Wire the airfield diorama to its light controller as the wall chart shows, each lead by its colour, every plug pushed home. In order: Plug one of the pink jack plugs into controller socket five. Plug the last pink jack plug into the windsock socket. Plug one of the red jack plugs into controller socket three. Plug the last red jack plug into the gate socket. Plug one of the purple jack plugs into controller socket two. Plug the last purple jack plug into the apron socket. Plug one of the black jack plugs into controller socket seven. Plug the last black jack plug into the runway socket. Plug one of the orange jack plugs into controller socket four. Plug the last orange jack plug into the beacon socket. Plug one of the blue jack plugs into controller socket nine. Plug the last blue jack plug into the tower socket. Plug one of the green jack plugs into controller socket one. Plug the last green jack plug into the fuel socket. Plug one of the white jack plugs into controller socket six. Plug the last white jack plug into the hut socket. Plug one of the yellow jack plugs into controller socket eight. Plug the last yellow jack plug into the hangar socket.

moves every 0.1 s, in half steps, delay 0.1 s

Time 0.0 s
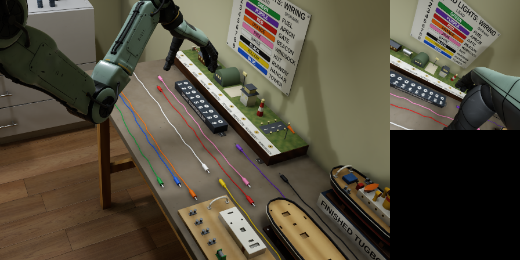C537 R507662556500600500595500530115t519487648i527625649m505626650r484626645e447651478

hold
E491500
E467499
E435498
E402498
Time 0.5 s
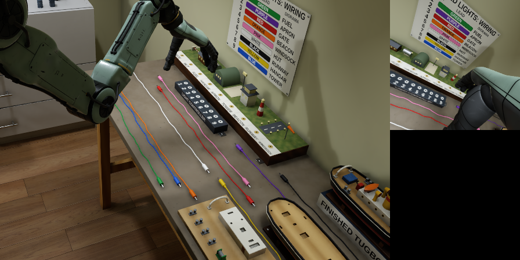C537 R507662556500600500595500530115t519487648i527625649m505626650r484626645e447651478

E378497
E366497
E368497
E385497
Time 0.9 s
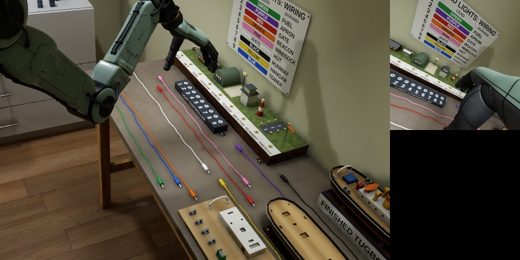C537 R507662556500600500595500530115t519487648i527625649m505626650r484626645e447651478

E414498
E450499
hold
hold
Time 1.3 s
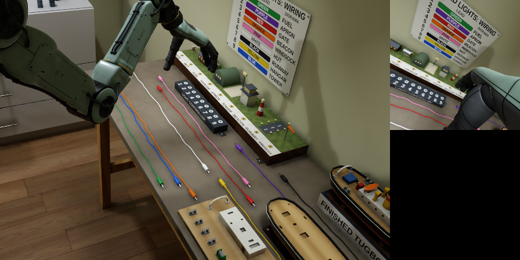C537 R507662556500600500595500530115t519487648i527625649m505626650r484626645e447651478

hold
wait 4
Ri498500500m500490500r500497500
Ri496500500m500464493r500471500
Ri494500499m501437468r501436480
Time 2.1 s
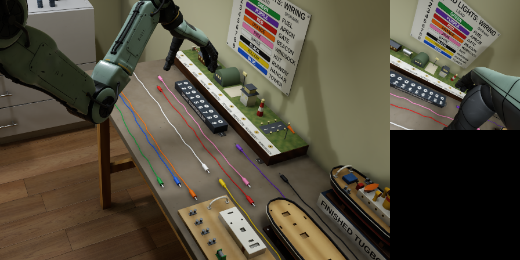C537 R507662556500600500595500530115t519487648i527625649m505624650r484626645e447651478

Ri494500499m502441451r502431450
Rm505465450r503454442
Rm503489475r501486458
Rm500497491r501498480
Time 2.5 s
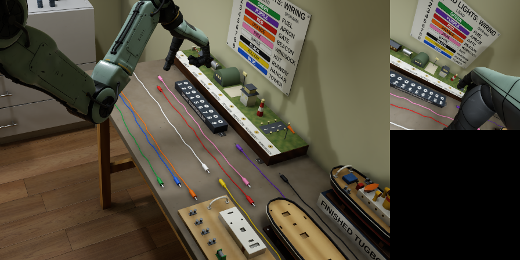C537 R507662556500600500595500530084t519487647i520625648m508555603r486551601e447651478

Rm500499495r500500491
hold
Rm500500496
Rt500501500i500496501
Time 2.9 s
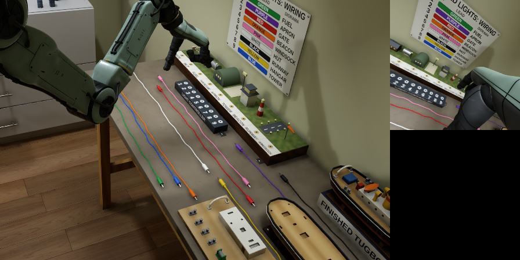C537 R507662556500600500595500530082t519487647i520625648m508552590r486549580e447651478

R500500482500504500500t500504501i500489502
R500500458500508500500t500507501i500487502
R500500428500514500500t500509501i500487501
R498502404500518500500t500511500i500489500
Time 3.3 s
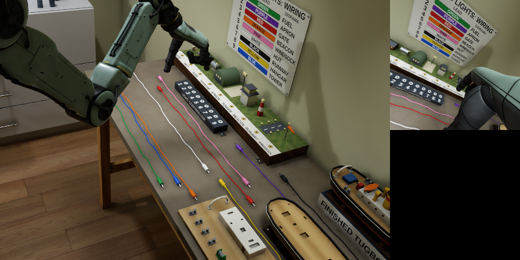C537 R507662552500600500596500527074t520491648i520615650m508552590r486549580e446653476

R499504388500522500500t500511500i500489498
R499504378500524500500t500511500i500489492
R499508374500524500500t500510500i501490487
R501510374500526500500t500510495i502491483
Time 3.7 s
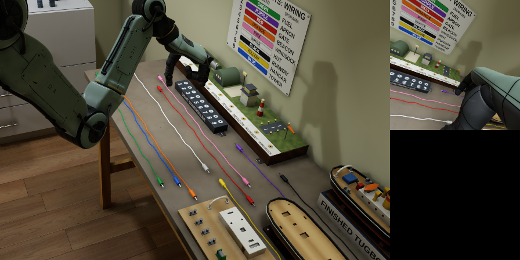C537 R507663528501600501599499512052t520504649i520599648m508552590r486549580e443661463

R499514374498526500500t500511487i502491488
R499518374498524500500t501510484i502491494
R499524376498524500500t502509485i502490499
R499530376498526502500t502508491i501490500
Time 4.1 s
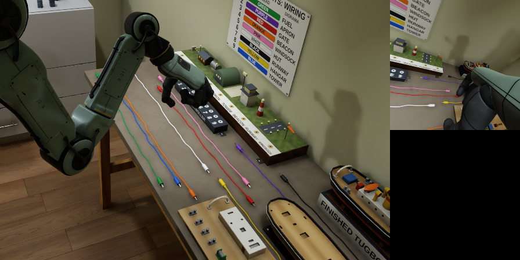C537 R507666496502600503600498491030t521520635i522586631m508552590r486549580e436670443

R501538388496524502500t501509496i500495500
R500544406496520502500t500509499i500496500
R500546432496516502500
R500546456498510500500t500502500
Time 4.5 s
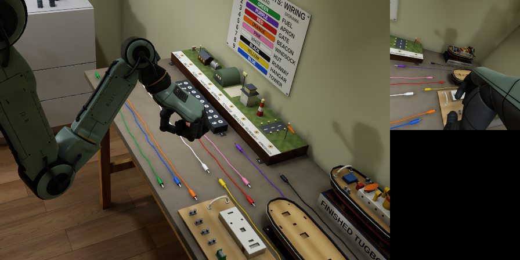C537 R507674475501600502597500476017t522529629i523578631m508552590r486549580e429673432

R500540476498506500500t500502500
R498530490t500503500
R500518498498502500500
Rt501502498i501496498m500500499r500500499
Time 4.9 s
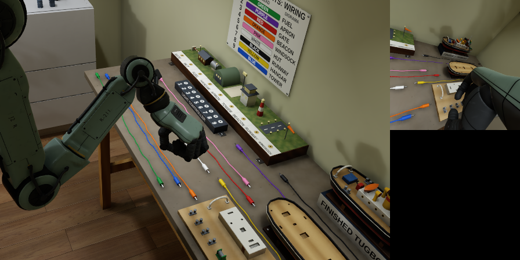C537 R506683468500600501595500470011t522534629i523577631m508552589r486549580e423674425

Rt500501499i500499499m500501500r501500500
Ri500501500
Rt500501501i500502501m500500501r500500501
B500500502
B500500505
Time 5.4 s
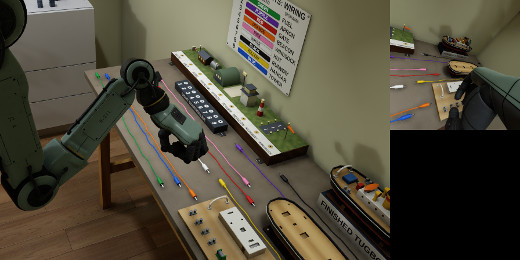C537 R507683469500600500595500470010t522536628i524577630m508553589r487549580e423674426

B500500510
B500500515
B500500520
B500500524
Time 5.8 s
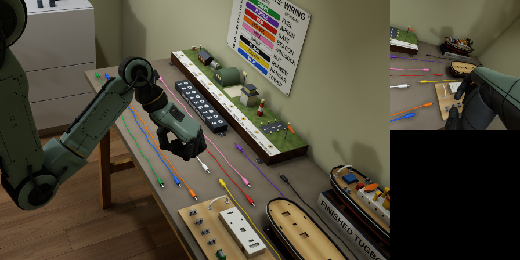C537 R505683472500600500596500473009t522536629i524577631m508552590r486549580e423674426

B500500528
R498500502 B500500532
B500500537
B500500541
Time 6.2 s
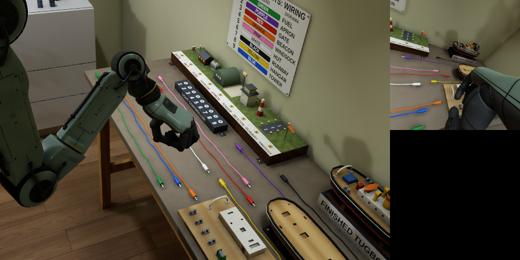C537 R499683482500600500598500482009t522536629i524577631m508552590r486549580e421674429

B500500544
B500500548
B500500551
B500500554
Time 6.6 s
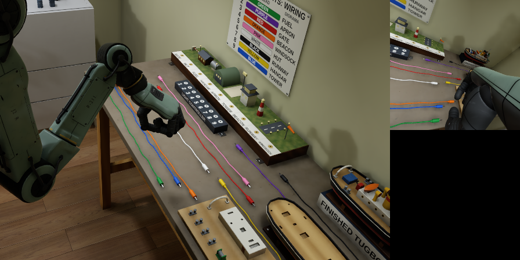C537 R489683494500600500600500495009t522536629i524577631m508552590r486549580e419674431

B500500557
B500500560
B500500561
B500500563
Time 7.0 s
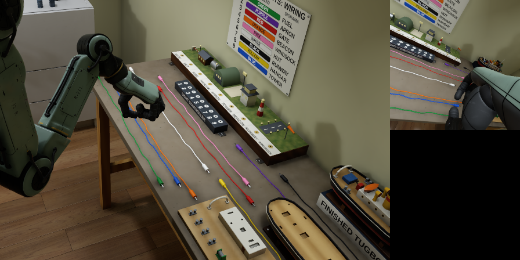C537 R472683511500600500599500515009t522536629i524577631m508552590r486549580e415674436

B500500566
R500500500500498500500 B500500567
B500500568
B500500569
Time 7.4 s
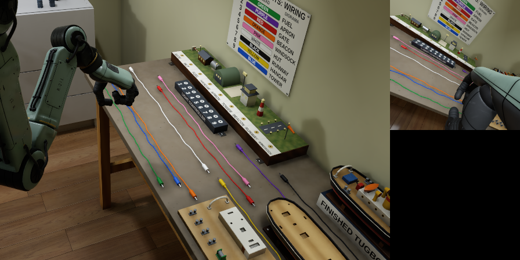C537 R451683524500600500594500535009t522536629i524577631m508552590r486549580e410674439

B500500569
B500500569
B500500570
B500500569
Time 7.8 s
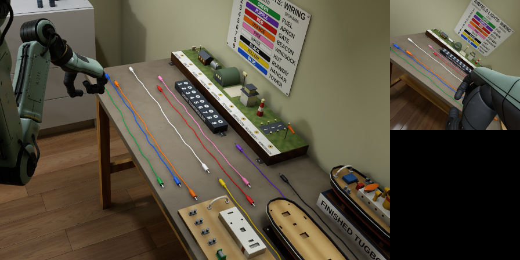C537 R429683532500600500585500552009t522536629i524577631m508552590r486549580e406674440

B500500568
B500500566
B500500565
B500500564
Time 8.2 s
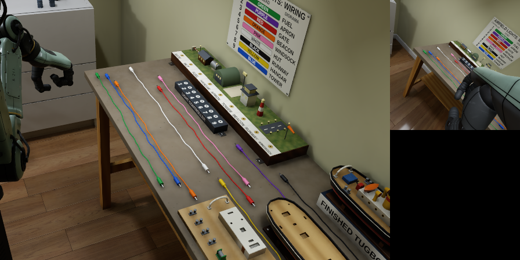C537 R400683535500600500570500571009t522536629i524577631m508552590r486549580e399674441

B500500562
B500500559
B500500557
B500500554
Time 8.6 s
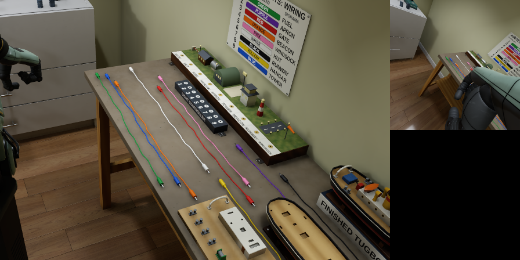C537 R380683534500600500558500582009t522536629i524577631m508552590r486549580e395674441

B500500551
B500500547
B500500544
B500500540
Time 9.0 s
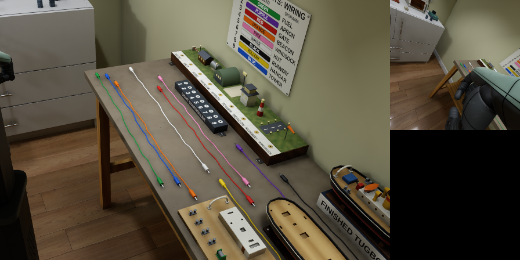C537 R359683529500600500542500591009t522536629i524577631m508552590r486549580e390674440

B500500536
B500500532
B500500528
B500500523
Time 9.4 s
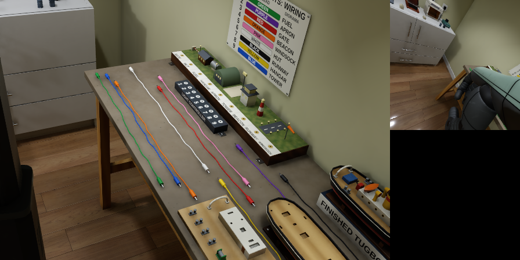C537 R348683525500600500533500594009t522536629i524577631m508552590r486549580e388674440

B500500519
B500500515
R502500502500502500500 B500500510
B500500505
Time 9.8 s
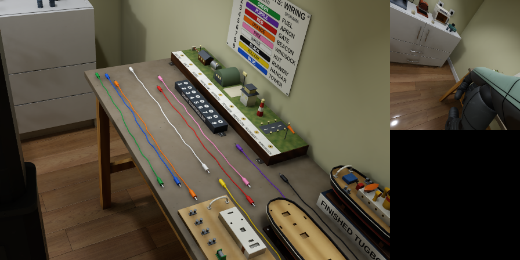C537 R341683521500600500527500596009t522536629i524577631m508552590r486549580e387674439

B502500501
B509500500
R500500500 B520500499
B530500499
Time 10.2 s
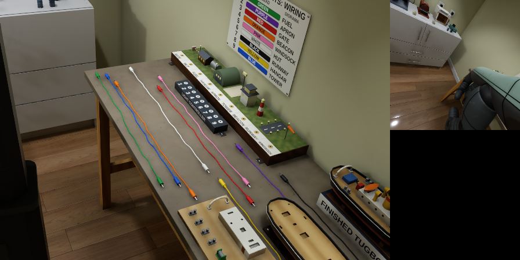C537 R340683523500600501527500596009t522536629i524577631m508552590r486549580e385674443

B538500499
B545500500
B551500500
B556500500
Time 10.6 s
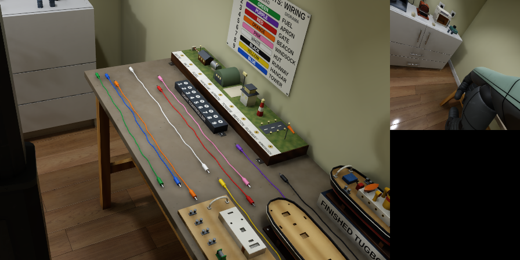C537 R334683540500600500527500596009t522536629i524577631m508552590r486549580e379674461

B558500499
B558500499
B556500500
B552500500
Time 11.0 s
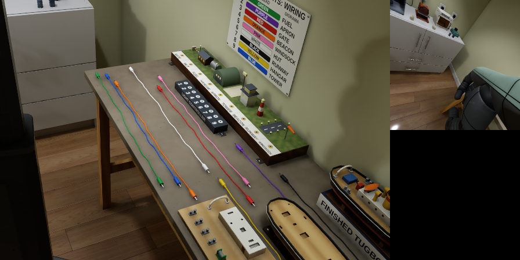C537 R327683562500600500527500596009t522536629i524577631m508552590r486549580e372674480

B547500500
B540500500
B532500500
B523500500
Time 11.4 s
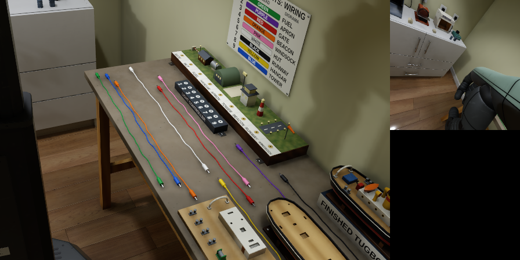C537 R319684584500600500527500596009t522536629i524577631m508552590r486549580e364674503

B512500500
B504500499
B501500495
B501500490
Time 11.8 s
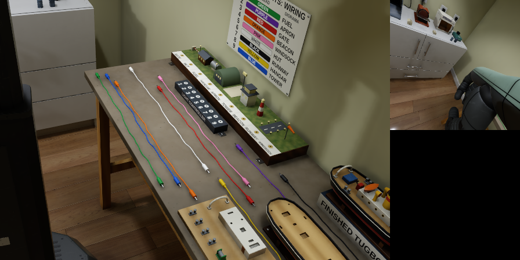C537 R318683588500600500528500596009t522536629i524577631m508552590r486549580e363674506

R500500502 B503500485
B504500480
B505500476
R502500500 B506500471
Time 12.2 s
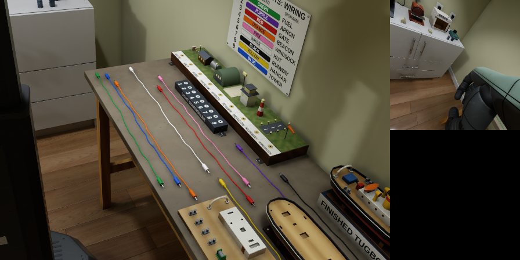C537 R322683592500600500532500595009t522536629i524577631m508552590r486549580e364674508

B508500466
B509500461
B509499457
R500500502 B510499453
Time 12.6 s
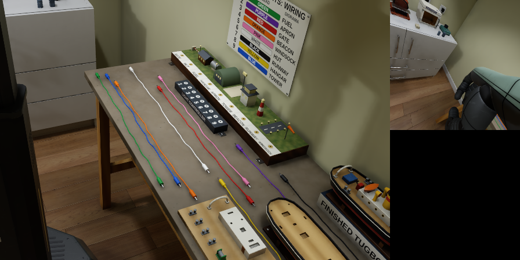C537 R335683601500600500543500590009t522536629i524577631m508552590r486549580e367674513

B511499450
B512499447
B512499444
B513499441
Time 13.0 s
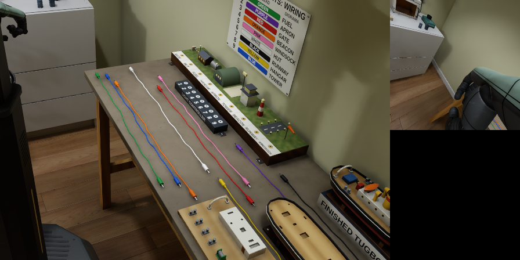C537 R351683610500600500555500584009t522536629i524577631m508552590r486549580e369674518

R502500499 B514499438
B514499437
B514499435
B515499433
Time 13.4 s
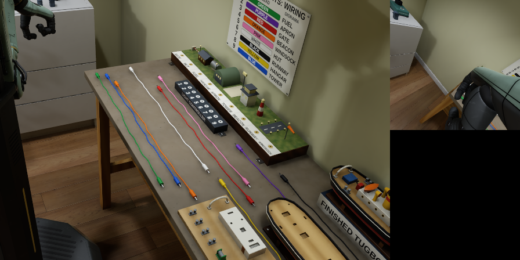C537 R374683618500600500570500572009t522536629i524577631m508552590r486549580e375674524

B515499432
B515499432
B515499431
B515499431
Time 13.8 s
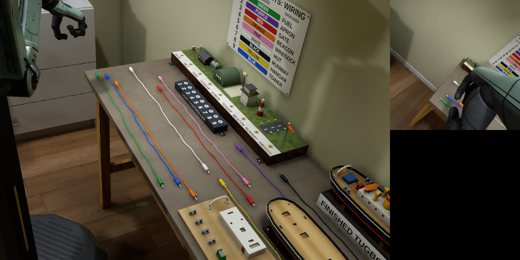C537 R402683622500600500583500555009t522536629i524577631m508552590r486549580e382674530

B515499432
B515499434
B514499434
B514499436
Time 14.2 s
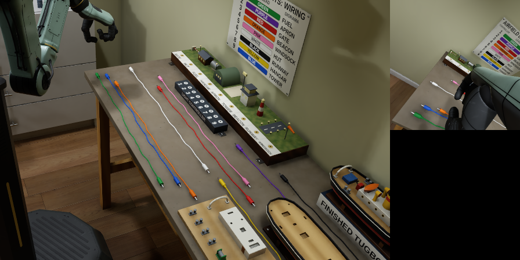C537 R433683619500600500594500534009t522536629i524577631m508552590r486549580e393674534

B514499438
B513499440
B512499443
B512499447
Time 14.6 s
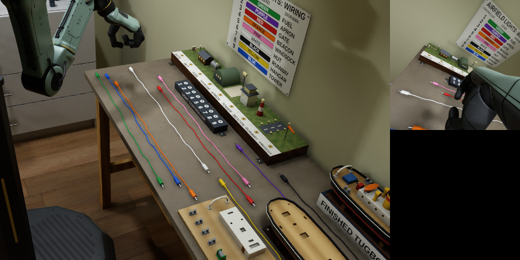C537 R454683612500600500598500517009t522536629i524577631m508552590r486549580e399674535

B511499450
B510499453
B509499457
B509499461
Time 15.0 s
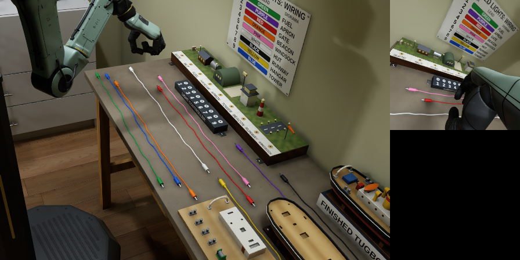C537 R472683603500600500600500502009t522536629i524577631m508552590r486549580e406674536

B508499466
R499500502 B506499471
B505499475
B504499479
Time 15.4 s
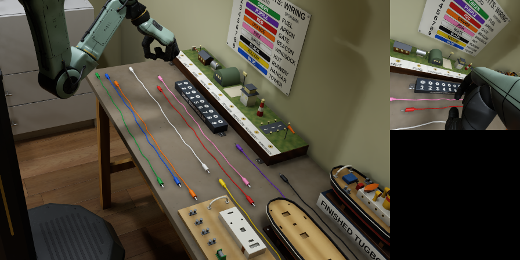C537 R485683594500600500599500490009t522536629i524577631m508552590r486549580e412674535

B503499484
R498500502 B502499490
B501499495
hold
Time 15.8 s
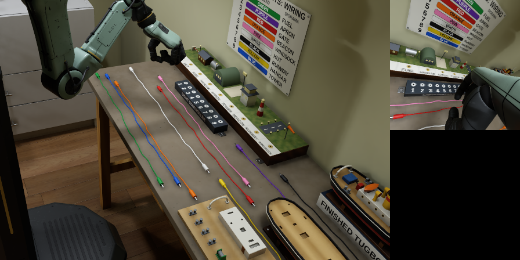C537 R489683591500600500599500486009t522536629i524577631m508552590r486549580e413674535

hold
hold
hold
R500492500 B500500500
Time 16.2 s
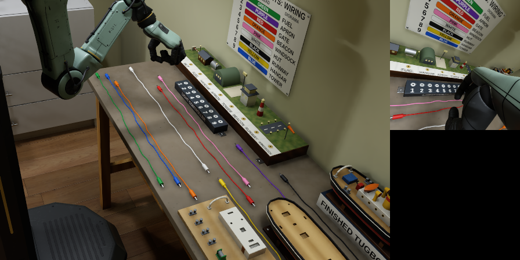C537 R489683591500600500599500486009t522536629i524577631m508552590r486549580e413674535

R499488504500498500500
R500500512500494500500
R499522520500490500500
R496550534500482500500
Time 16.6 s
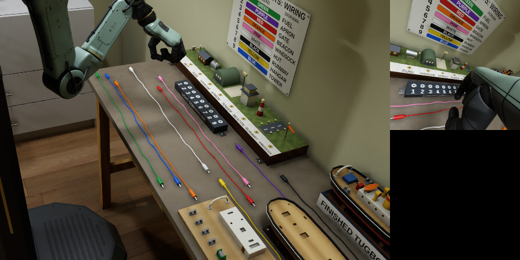C537 R489682592500600500599500488009t522536629i524577631m508552590r486549580e414674536

R496568550500476498500
R495568566501470496500
R495562578502464498500
R494554586502460498500
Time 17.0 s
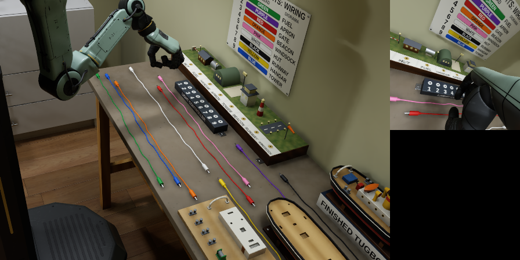C537 R488697605501600499600499509009t522536629i524577631m508552590r486549580e412674534

R493546590503460496500
R495544580503466496500
R495544566504472499500
R496542550504480499500
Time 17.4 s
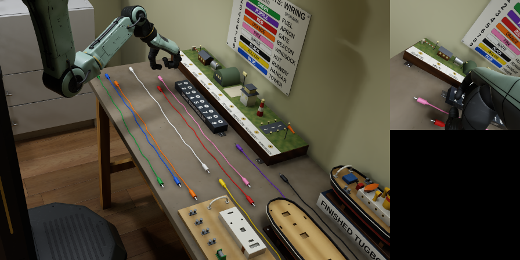C537 R487708623503600500593498536009t522536629i524577631m508552590r486549580e415674538

R498536534502486498500
R499528520502490500500
R498518512502494500500
R499508506
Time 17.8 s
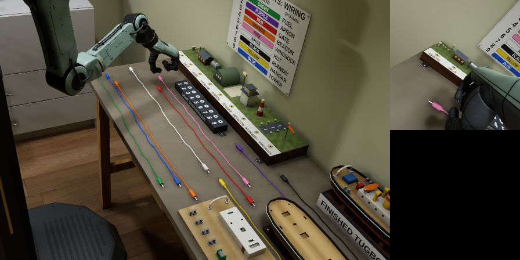C537 R486715630503600501589497545009t522536629i524577631m508552590r486549580e415673540

R500502502
hold
hold
R497512506
R494524511502498500500
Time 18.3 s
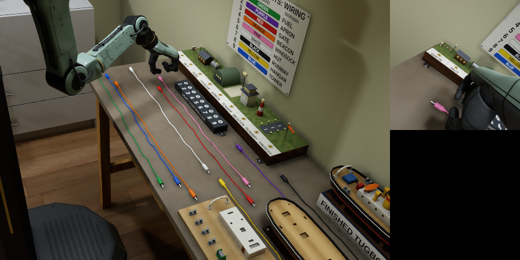C537 R486716631503600501589497545009t522536629i524577631m508552590r486549580e415673540

R493534515
R492540513
R494536509500500498500
R499530504
